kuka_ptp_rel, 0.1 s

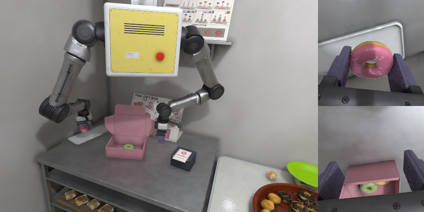R joints 28 40 -108 119 17 -75 23, 134 -146 139, 0 0 -100, -97 23 0, 94. L joints -8 27 -14 94 21 -74 31, 351 336 105, 10 3 -99, -28 96 0, 59. Torso joints 694. Base. Camera -911 87 722, 92 -18 -34, -17 -98 5

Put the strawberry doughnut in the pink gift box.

L: PTP_REL {A1 -2.12, A2 -0.50, A3 -1.88, A4 2.88, A5 -2.16, A6 -0.13, A7 0.12}
L: GRIP(57.5)
